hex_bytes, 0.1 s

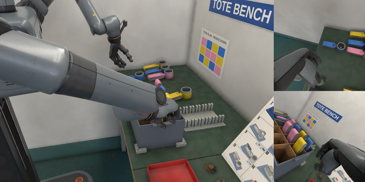R 99 439 550, 27 94 22, 74 -35 58, 18, tips 17 29 123, 25 64 124, 6 64 124, -13 41 66. L -57 415 1026, 64 76 -10, 65 -60 -47, 44, tips 17 -16 124, 26 -77 125, 6 -77 125, -13 -40 66. Base. Camera 1403, 0 50 87, 100 1 0

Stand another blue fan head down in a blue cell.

800800800800800800D038008008008008008008008008008008008008546AD8848747F497589A800800800800800800800800800800800800800800800
